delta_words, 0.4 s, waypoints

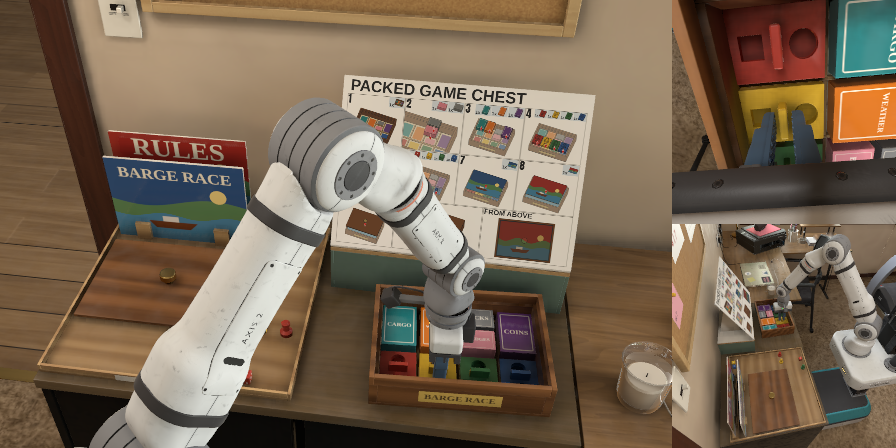R 163 967 803, -1 100 0, 9 0 100, 15. Base. Camera 1007, 0 64 77, 100 0 0

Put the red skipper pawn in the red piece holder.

R left 40 up 50 away 20 cw 6 B500500500
